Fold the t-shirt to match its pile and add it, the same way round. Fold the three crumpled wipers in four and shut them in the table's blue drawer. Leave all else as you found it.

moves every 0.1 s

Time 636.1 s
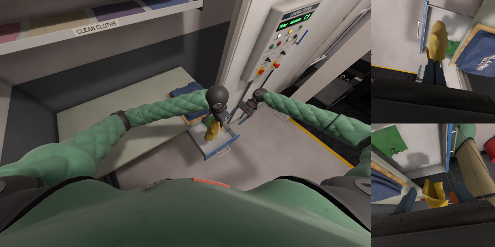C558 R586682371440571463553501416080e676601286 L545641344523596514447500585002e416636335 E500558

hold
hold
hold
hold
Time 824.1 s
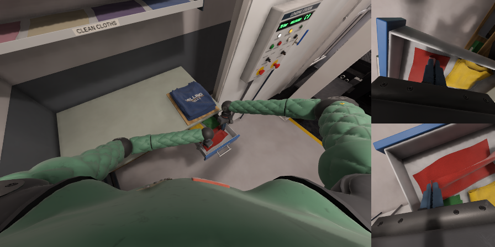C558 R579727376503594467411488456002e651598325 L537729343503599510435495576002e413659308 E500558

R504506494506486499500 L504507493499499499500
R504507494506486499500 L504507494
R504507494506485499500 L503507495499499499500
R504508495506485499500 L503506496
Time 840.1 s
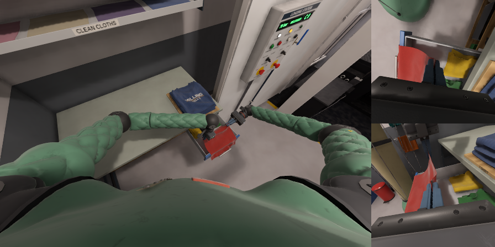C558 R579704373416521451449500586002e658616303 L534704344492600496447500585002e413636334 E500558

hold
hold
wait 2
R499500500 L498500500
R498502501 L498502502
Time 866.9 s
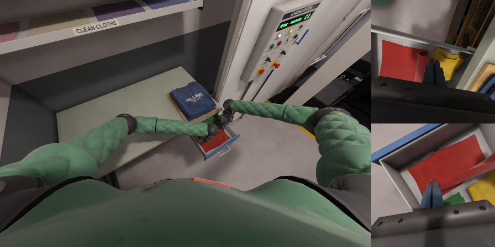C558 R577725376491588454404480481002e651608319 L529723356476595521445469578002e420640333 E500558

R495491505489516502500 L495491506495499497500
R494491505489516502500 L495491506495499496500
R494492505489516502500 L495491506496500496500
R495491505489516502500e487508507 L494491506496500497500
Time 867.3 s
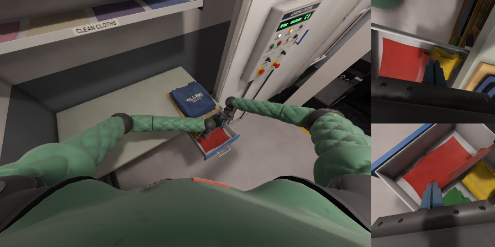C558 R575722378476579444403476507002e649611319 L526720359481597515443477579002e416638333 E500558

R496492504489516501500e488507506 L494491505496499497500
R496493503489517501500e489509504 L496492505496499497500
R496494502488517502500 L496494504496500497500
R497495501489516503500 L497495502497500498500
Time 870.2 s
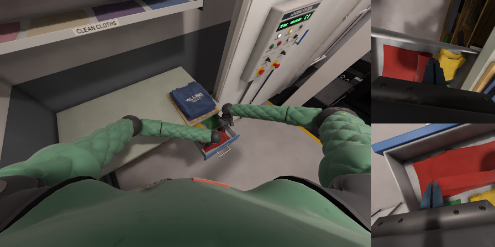C558 R579729373503595469411489455002e654606317 L531728353470590532450457575002e427642332 E500558

R502502496510486498500 L504503492503501501500
R501502496510486498500 L503502494502501501500
R500501497510487498500 L501501496502500501500
R500499498506492499500 L501500498
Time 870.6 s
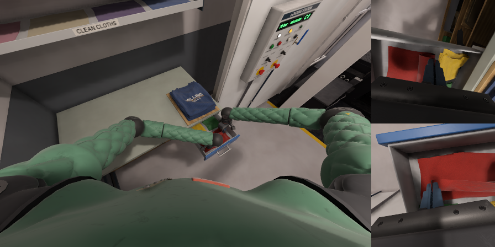C558 R580730372510598485422499438002e656604316 L533730351469588535451453574002e429643331 E500558

R499498499502497499500
hold
hold
hold
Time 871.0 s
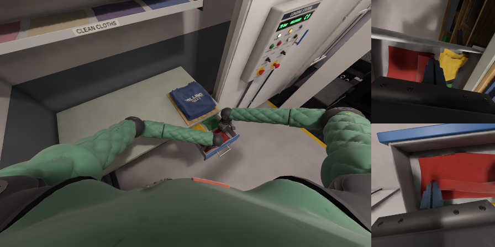C558 R580730372511598487424500435002e656604316 L533730351468588535451453574002e430643331 E500558

hold
R501499498 L500498497
R502500497 L502498495499500500500
R503501495500501501500 L505498492
R504501495 L506497490499500499500
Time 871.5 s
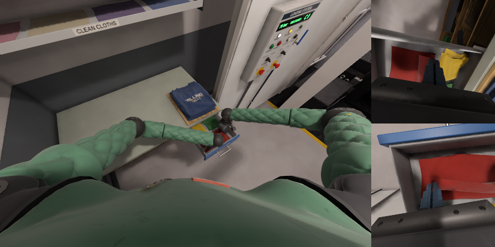C558 R581731371511598487423500436002e657604315 L534730349468588534451454574002e431644331 E500558

R505502494499501501500 L507498488499500498500
R504502494 L507498489498500498500
R504502494 L507499489498500498500
R504502495500501500500 L506500491498500498500
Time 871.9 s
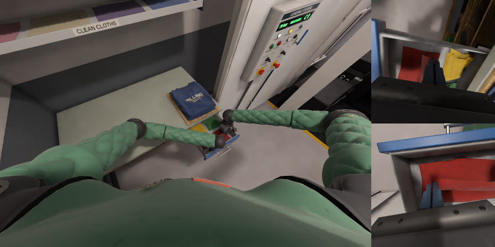C558 R583732369510598485423498437002e658604313 L537729345471590532450457575002e432645329 E500558

R504502495 L505501491497500498500
R504503494499501501500 L505502491497500497500e504501499
R504503494 L505503492497500497500
R503503494 L505503493497499497500
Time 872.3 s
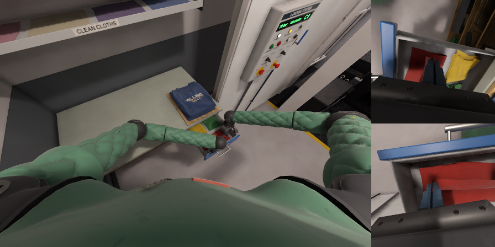C558 R585734367508598484422497438002e659604312 L539731342473592529449461577002e432646328 E500558

R502503494500501500500 L504504493496499497500
R502503494 L503504493496500496500
R503503495 L502504494496500496500
R503502495500501500500 L502505494495500496500
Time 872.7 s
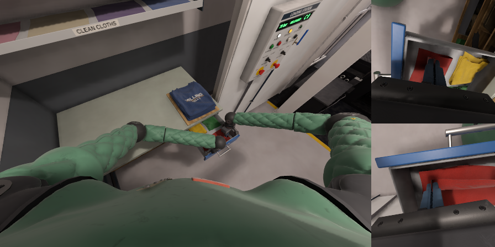C558 R586736365508598484421496439002e660605310 L541733340478595524447468578002e431648326 E500558

R502502495 L502505495495500497500
R502502496 L502505496496500497500
R502503496501501500500 L502505496496500496500
R502503496 L501506496495500496500
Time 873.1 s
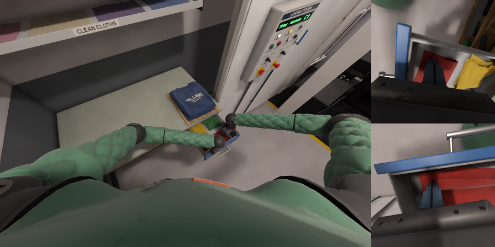C558 R587738364508598484420496440002e661606309 L543736338483597517445477580002e430650324 E500558

R501503495 L500506497496500496500
R501503496500501499500 L500506497496501496500
R501502496 L500504498497501497500
L500502499497500497500
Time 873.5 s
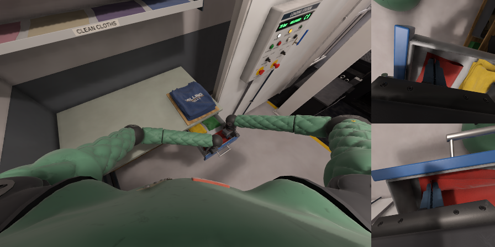C558 R588739363508598484419497441002e661606308 L543739337488599511445484582002e428651323 E500558

R500499498
hold
hold
L499499499
R499498499500500500510 L499499499500500500510
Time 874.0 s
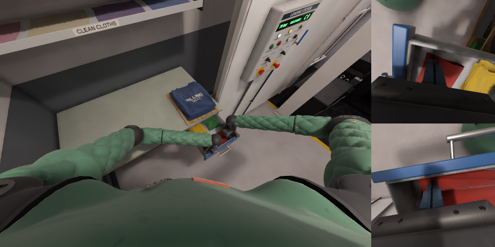C558 R588740362508598484419497441002e661606308 L543739337489599509444486582002e428651323 E500558

R499499499500500500506 L499499499499500499507
R500499499501501499511 L500499499498500498513
R500499499501501498500 L499500499497500498500
R500498498502501498514 L499500499497500498514
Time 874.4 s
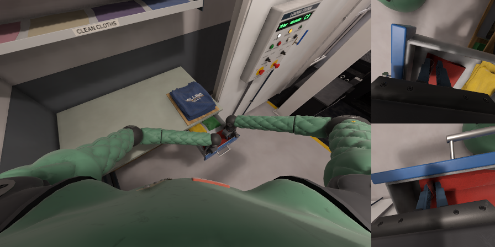C558 R589740362509598485419499442020e661607308 L543739337491599506444490582022e427651322 E500558

R500498498502501498500 L499500499497500498500
R501499498502501497500 L500500498496500497500
R502499499502500497500 L500500498496500497500
R503499500502500497500e496500506 L500500498497500498500
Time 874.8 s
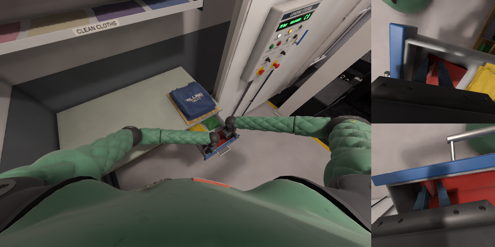C558 R589740362513598488418503442020e661607308 L543740337495600501444496583022e425652321 E500558

R505499502502501497500 L501499497497500498500
R505499503502501497500 L501499496497500497500
R506499503502501496500 L501499495497500497500
R506498503502500496500 L501499495497500498500
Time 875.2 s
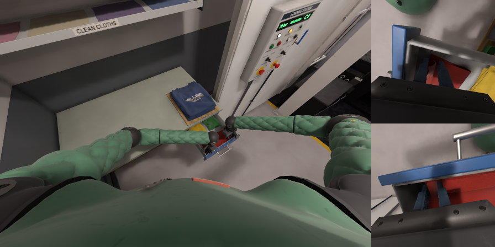C558 R592740363517598490418509444020e661606309 L544740335498600497444502583022e424652320 E500558

R505498502502500497500 L502499496497500498500
R503498501502501498500 L501498497
R501496501502501499500 L500496498499500499500
R499492500502501500503 L499492499e501496505
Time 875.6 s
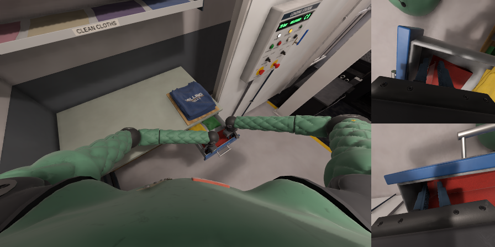C558 R593739364519598493418512445020e661606309 L545739334500600494444505582022e424653320 E500558

R498486500501501501500 L498487500500501499500e499494507
R497482501501501502500 L497483501501501499500e497494507
R497479502502501502500 L497480501e496494506
R496479501502501502500 L497478501501500499500
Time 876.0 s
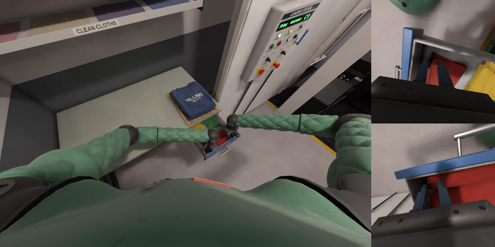C558 R592732365517598495417511446023e664603307 L544732335501600495444505583022e421650322 E500558

R496480501502501502500 L496477501501501498500
R496483501502501502504 L495479501
R496486501502501502500 L495479501502500498500
R495488502502501503505 L494479501504500496500
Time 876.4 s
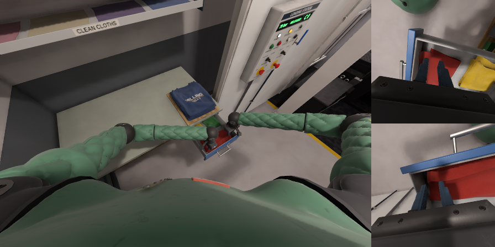C558 R591726366513599497415510448029e667600305 L542724336504600497445505583022e417648324 E500558

R493489502502501504500 L489479500505500495500
R492488502502501504503 L487478499505501495500
R492489501502502504500 L485479498506501495500
R491490501502502504500 L485480499506501495500e477491501
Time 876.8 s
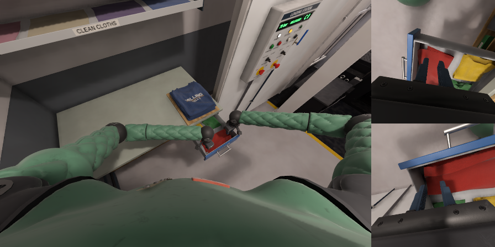C558 R588722367507600500414506450032e669598304 L537715336512599505446502584022e407646323 E500558

R491491501501501504500 L483484498506500495500e476492499
R491491501501501504505 L483485498505500494500
R493493501502502504500 L482489497505500494500
R494494500502502504503 L482490497504500493500
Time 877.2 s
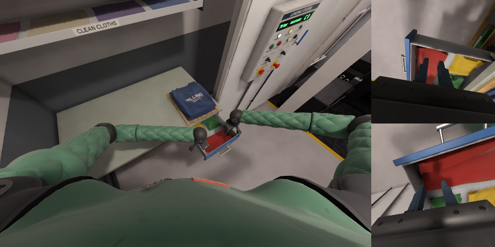C558 R585719368502600502412502452040e670597302 L531710335520597513446500584022e396643321 E500558

R495495500501501503500 L479492495504500493500
R496496500501501503500 L477492494504500493500
R497497499 L476493493505500493500
L476493493505500493500
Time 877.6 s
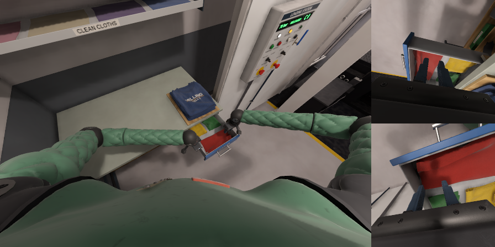C558 R584718368498600503412500453040e671597301 L521707333529594519446500584022e382641314 E500558

L476494493504500493500e468491485
L477494493504500493500
L480495494504500494500
L483496495504500495500
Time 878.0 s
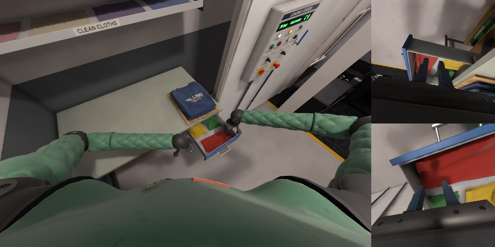C558 R585718368498600503412500453040e671597301 L513705331538589524446500584022e369638306 E500558

L488497496503500495500
L492498497502500496500
L496498498502500497500
hold
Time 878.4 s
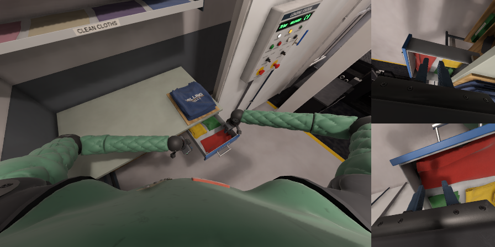C558 R585718368498600503412500453040e671597301 L510705330542587527446500584022e364637302 E500558

L499499499
hold
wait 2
R495499497
R491499495501500499500e494503508
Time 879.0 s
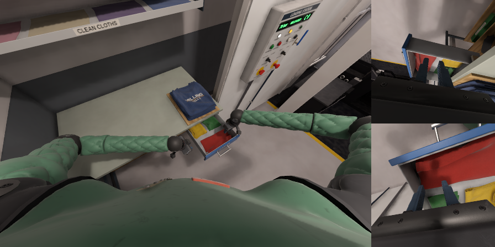C558 R584719368498600503412500453040e671597301 L510705330542587527446500584022e363637301 E500558

R484500490e492505509
R478501487
R473503483500501499500
R471502483
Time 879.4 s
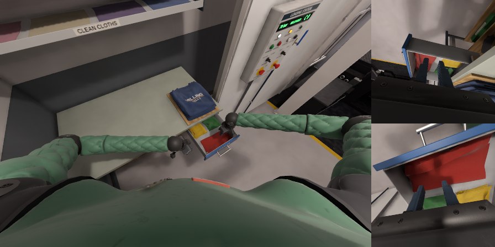C558 R574720362500600504411501454040e668600304 L510705330542587527446500584022e363637301 E500558

R469503482501501499500
R469503482501500499500
R471504483500500499500e484514512
R475504485500501499500
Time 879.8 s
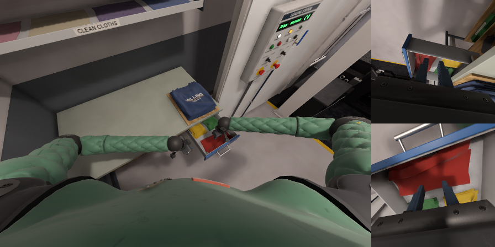C558 R563722356501600504411503454040e664606307 L510705330542587527446500584022e364637301 E500558

R477505486501501499500
R480505488
R481507489500500499500
R481509489500500499500
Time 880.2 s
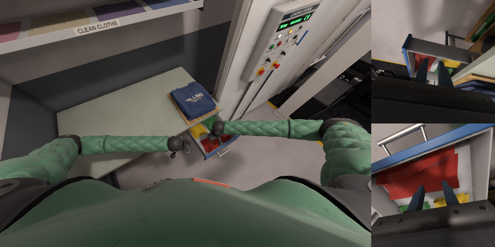C558 R554725351502600505411504455040e659611309 L510705330542587527446500584022e364638301 E500558

R481510489
R481511489501500499500
R482511489e484513508
R484510491
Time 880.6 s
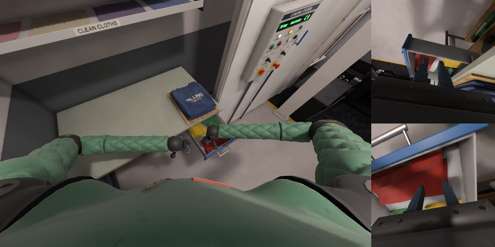C558 R547730347503600506411506455040e653617311 L510705330542587527446500584022e364637301 E500558

R486508492500501500500
R489507493500501499500
R492505495
R495503496
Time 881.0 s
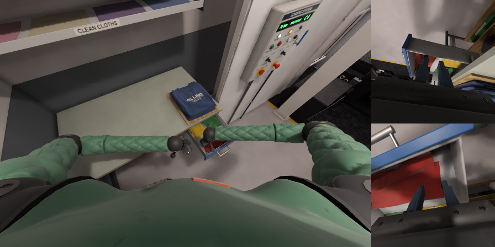C558 R544733345504600506411506456040e649621312 L510705330542587527446500584022e364637301 E500558

R497501498
hold
hold
hold
R499501499
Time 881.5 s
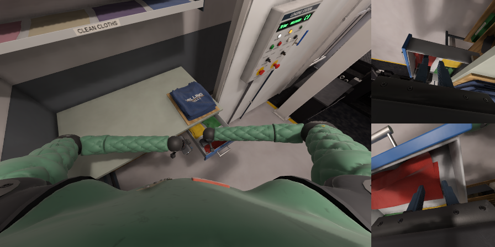C558 R543734344504600506411506456040e649622312 L510705330542587527446500584022e364637301 E500558

R499505499
R499510499
R499513499
R499513499
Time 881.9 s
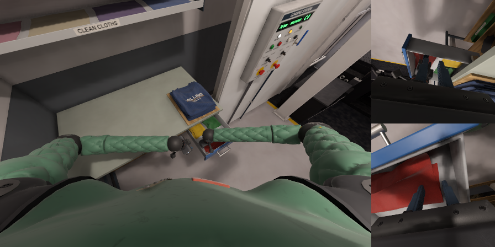C558 R543739344504600505411506456040e647624311 L510705330542587527446500584022e364637301 E500558

R499511499
R499508499
R500506499
R500504499
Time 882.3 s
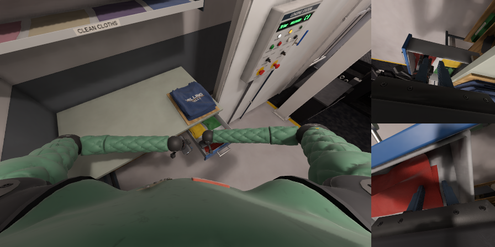C558 R543742344504600506411506456040e646626311 L510705330542587527446500584022e364637301 E500558

R499503499e496501504
R499502499e496500505
R499503500501500500497
R500503500
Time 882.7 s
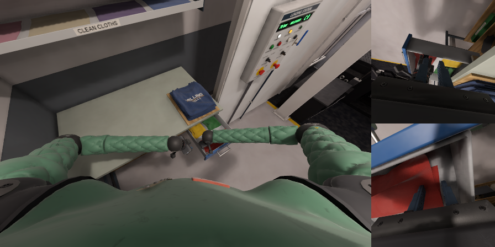C558 R542743344504600506411506456037e646626312 L510705330542587527446500584022e364637302 E500558

R502503501501500499497
R503503501
R505502502501501499497
hold
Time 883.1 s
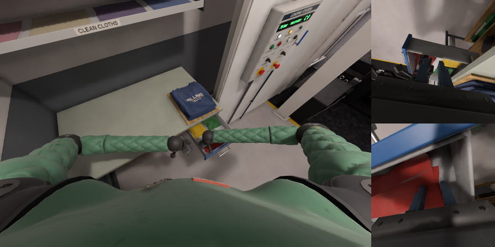C558 R543743345503600505410505456034e646625312 L511705331542587527446500584022e364637302 E500558

R506502502501500498497
R505502502
R505502502501500499497
R505502502
